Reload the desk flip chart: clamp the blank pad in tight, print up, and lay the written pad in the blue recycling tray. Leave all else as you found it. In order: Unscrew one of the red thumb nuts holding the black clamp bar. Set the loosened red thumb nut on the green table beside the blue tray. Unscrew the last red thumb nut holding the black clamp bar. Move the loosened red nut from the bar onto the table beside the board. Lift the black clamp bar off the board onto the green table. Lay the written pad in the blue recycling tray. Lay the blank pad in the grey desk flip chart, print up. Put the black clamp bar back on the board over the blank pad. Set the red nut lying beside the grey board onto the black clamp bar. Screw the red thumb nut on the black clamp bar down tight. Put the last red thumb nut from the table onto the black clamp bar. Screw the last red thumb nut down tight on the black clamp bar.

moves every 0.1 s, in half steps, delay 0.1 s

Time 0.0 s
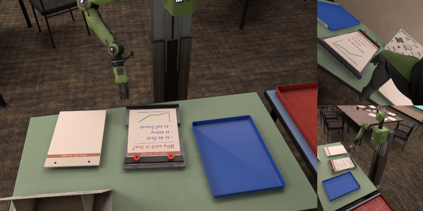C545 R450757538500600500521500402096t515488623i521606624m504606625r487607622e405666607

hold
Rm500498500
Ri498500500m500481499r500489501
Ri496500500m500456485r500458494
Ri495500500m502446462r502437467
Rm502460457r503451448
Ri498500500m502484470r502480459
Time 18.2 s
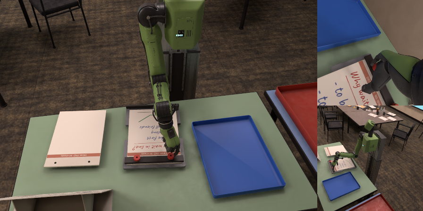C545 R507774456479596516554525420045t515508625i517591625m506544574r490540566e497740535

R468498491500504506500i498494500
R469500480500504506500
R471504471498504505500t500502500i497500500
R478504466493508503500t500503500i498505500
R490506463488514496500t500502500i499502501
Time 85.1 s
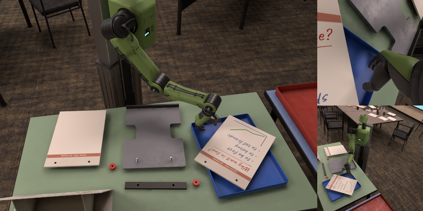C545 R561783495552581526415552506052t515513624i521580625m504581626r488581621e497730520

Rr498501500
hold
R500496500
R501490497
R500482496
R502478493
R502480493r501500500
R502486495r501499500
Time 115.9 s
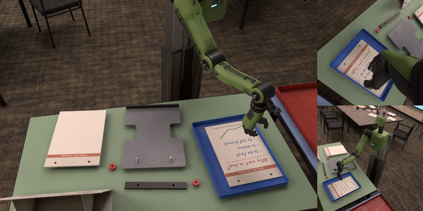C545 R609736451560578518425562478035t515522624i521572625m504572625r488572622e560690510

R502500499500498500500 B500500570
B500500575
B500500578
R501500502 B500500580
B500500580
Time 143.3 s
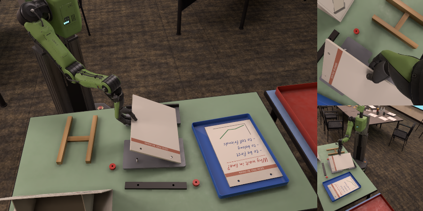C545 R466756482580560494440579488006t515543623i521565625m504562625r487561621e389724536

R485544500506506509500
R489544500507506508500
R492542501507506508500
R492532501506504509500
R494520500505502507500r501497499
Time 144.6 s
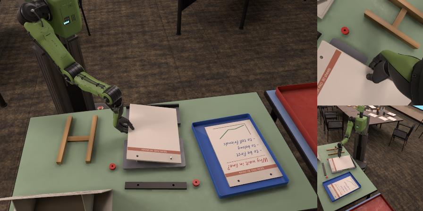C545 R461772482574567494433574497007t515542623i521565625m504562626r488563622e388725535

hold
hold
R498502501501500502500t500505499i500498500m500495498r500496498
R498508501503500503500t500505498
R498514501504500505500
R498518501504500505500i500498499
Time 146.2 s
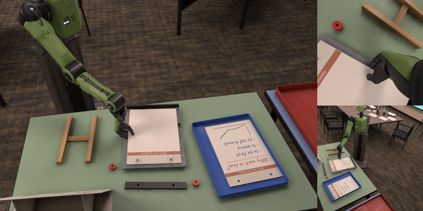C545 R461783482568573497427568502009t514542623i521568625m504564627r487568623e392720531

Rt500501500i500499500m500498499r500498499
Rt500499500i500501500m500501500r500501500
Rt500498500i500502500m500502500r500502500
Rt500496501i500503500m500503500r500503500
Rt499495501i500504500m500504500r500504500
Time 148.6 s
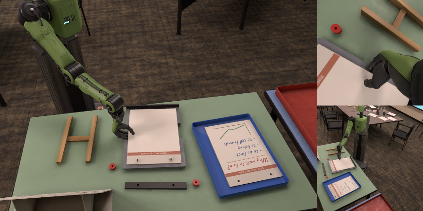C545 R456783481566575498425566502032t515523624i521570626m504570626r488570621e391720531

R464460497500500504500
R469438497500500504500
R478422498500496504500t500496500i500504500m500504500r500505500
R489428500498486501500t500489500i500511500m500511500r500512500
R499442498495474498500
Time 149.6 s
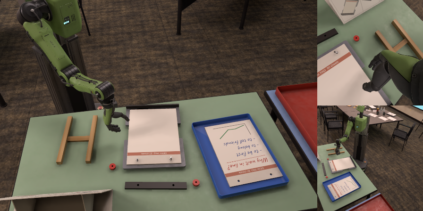C545 R452762480563575519435565460054t515513624i521581626m504581626r488582621e385725531

R517500493481440497500
R515502494480442497500
R512502493478442498500
R510504494476442499500
R510506492475442501500
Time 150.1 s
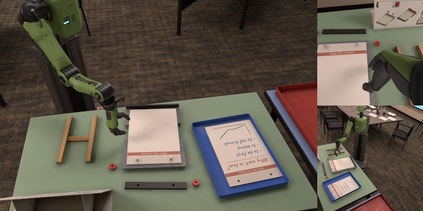C545 R455762479548580536471554421054t515513624i521581626m504581626r488582621e384725530

R507510491475442501500
R506510489473444502500
R505514490472444505500
R504514488470444505500
R503514486470446505500
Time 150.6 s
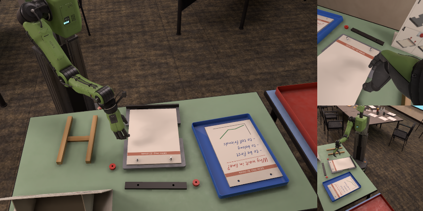C545 R456765476525590535518531407054t515513624i521581626m504581626r488582621e383725530

R502514484469448508500
R502514482467448509500
R501512480466448511500
R501506480466450511500
R501502480468456511500
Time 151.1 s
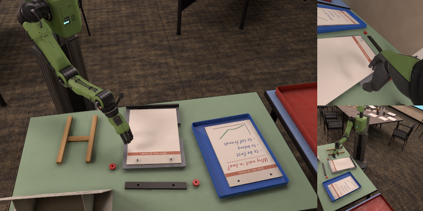C545 R456769470504599513561508421054t515513624i521581626m504581626r488582621e382726530

R499502486475468508500
R498502490485480506500
R500502496493490503500
hold
hold
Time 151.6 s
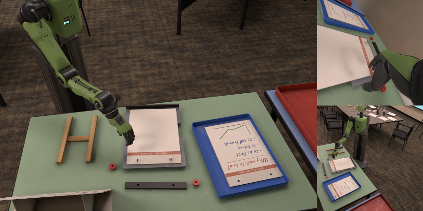C545 R456770467497600497577500436054t515513624i521581626m504581626r488582621e382726530

hold
B500500503
B500500513
B500500527
B500500541
R503498501 B500500552
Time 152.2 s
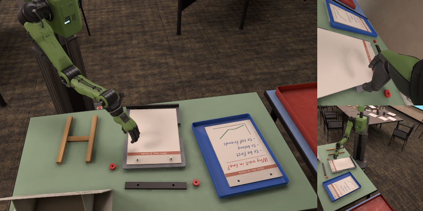C545 R463770472498600497580500440054t515513624i521581626m504581626r488582621e385726531

R503498501 B500500562
B500500569
R501500502 B500500573
B500500574
B500500572
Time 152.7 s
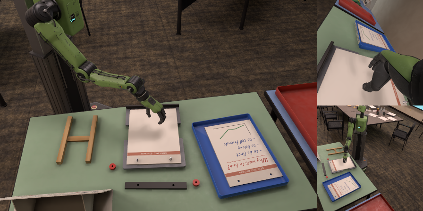C545 R495770503499600496592500461054t515513624i521581626m504581626r488582621e403726540

B500500568
B500500561
B500500552
R499500498 B500500540
B500500527
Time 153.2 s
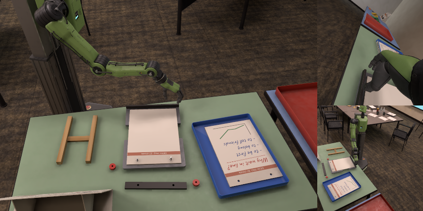C545 R516770538499600496599500484054t515513624i521581626m504581626r488582621e419726553

B500500513
R497500499 B502500503
B508500499
B514500499
B521500500
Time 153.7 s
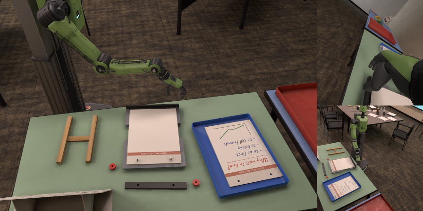C545 R519769542500600496599499487054t515513624i521581626m504581626r488582621e423726556

B527500500
B533500500
R502500499 B539500500
B545500500
B550500500
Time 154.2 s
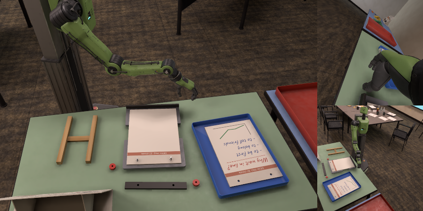C545 R537769540500600496599500487054t515513624i521581626m504581626r488582621e438726553

B555500500
B559500500
B563500500
B566500500
B568500500
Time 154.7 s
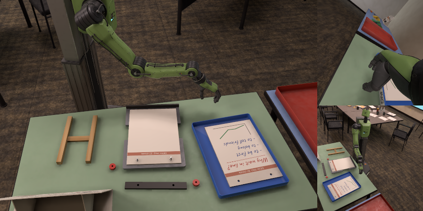C545 R568770535500600496599500487054t515513624i521581626m504581626r488582621e469726549

B570500500
B571500500
B573500500
B573500500
B572500500
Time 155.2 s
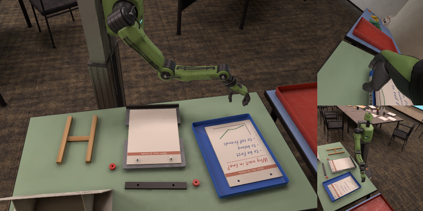C545 R607770528500600496599500487054t515513624i521581626m504581626r488582621e507726542

B570500500
B569500500
B567500500
B564500500
B560500500
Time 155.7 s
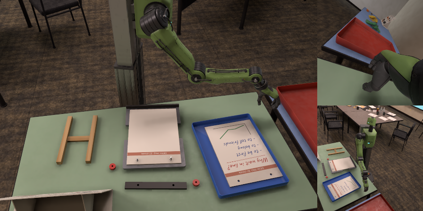C545 R645770522500600496599500487054t515513624i521581626m504581626r488582621e545726536

B556500500
B552500500
B547500500
B541500500
B535500500
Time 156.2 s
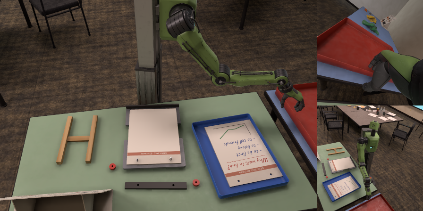C545 R673770518499600496599500487054t515513624i521581626m504581626r488582621e574726532

B529500500
B523500500
B517500500
B510500500
B504500499
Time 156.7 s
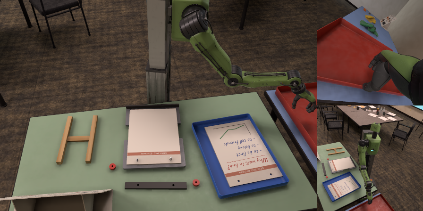C545 R686770516499600496599500487054t515513624i521581626m504581626r488582621e589726529

B501500495
B500500488
B499500480
B499500473
R499500498 B500500466
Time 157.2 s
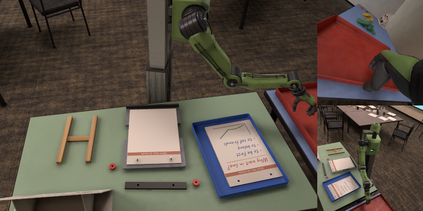C545 R683770509499600496599500483054t515513624i521581626m504581626r488582621e588726527

B500500459
R499500498 B500500452
B500500446
R497500499500500500500 B500500440
B500500435
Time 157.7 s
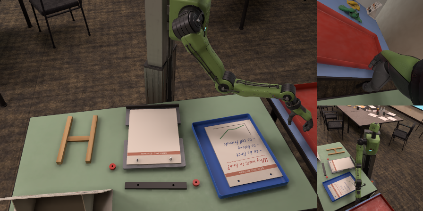C545 R667770482499600496594500466054t515513624i521581626m504581626r488582621e578726517

B500500431
B500500427
B500500424
B500500421
B500500419
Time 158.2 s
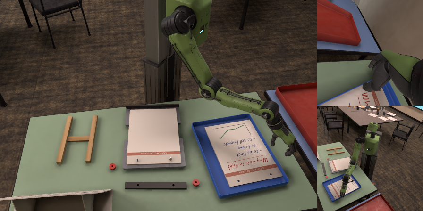C545 R634770447498600496581500442054t515513624i521581626m504581626r488582621e559726506

B500500417
B500500416
B500500416
B500500418
B500500419
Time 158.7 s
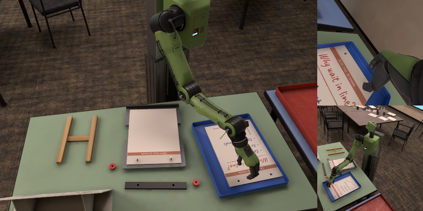C545 R587770420497600497559500419054t515513624i521581626m504581626r488582621e533726500

B500500421
B500500424
B500500428
B500500432
B500500437
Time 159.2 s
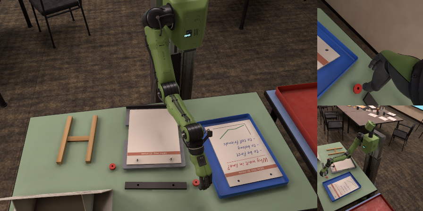C545 R537770410496600498533500406054t515513624i521581626m504581626r488582621e508726501

B500500443
B500500448
B500500455
R500500500 B500500461
R502500499 B500500469
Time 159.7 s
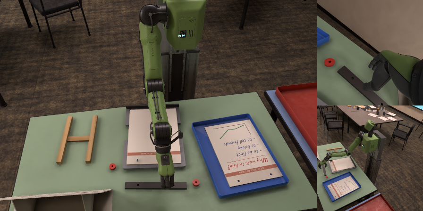C545 R503770411496600499514500401054t515513624i521581626m504581626r488582621e491726507

B500500476
B500500483
R502498499 B500500490
hold
hold
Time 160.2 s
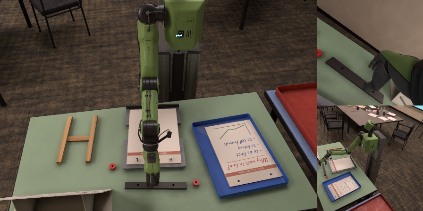C545 R491770413496600500507500400054t515513624i521581626m504581626r488582621e485726510

hold
R504514499 B500500500
R506530500500498500500
R511546500500496500500
R511554500
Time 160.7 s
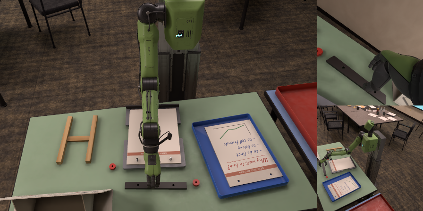C545 R492774413496600500508500400054t515513624i521581626m504581626r488582621e485726510

R508552499500498500500
R504544500
R501536502
R501530502
R500520500
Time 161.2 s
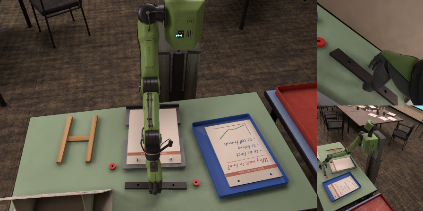C545 R493787413496600500509500400054t515513624i521581626m504581626r488582621e486725509

R500512500
hold
hold
Rt500505500i500496500m500495500r500496500
Rt500506500i500495500m500494500r500495500
Ri500495500m500494499r500495500
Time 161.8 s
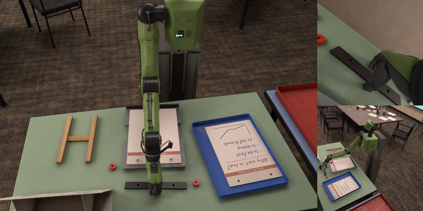C545 R493789413496600499509500400052t515513624i521580626m504580626r488581621e486725508

Rt500504500i500494500m500494500r500495500
Rt500504500i500494500m500494500r500495500
Ri500494500m500495500r500495500
Rt500504500i500494500m500494500r500495500
Rt500504500i500494500m500494500r500495500
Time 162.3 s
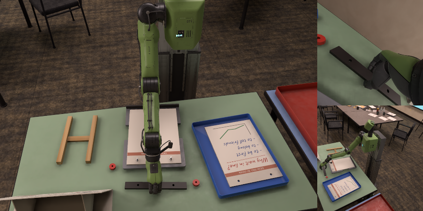C545 R493789413496600499509500400035t515521624i521571626m504570626r488572621e486725508

Rt500505500i500494500m500494500r500495500
Rt500501500i500498500m500499500r500495500
Rt501511497i500493498m500497498r500493500
Rt502522494i500488496m501494497
Rt502529490i500484494m501491496
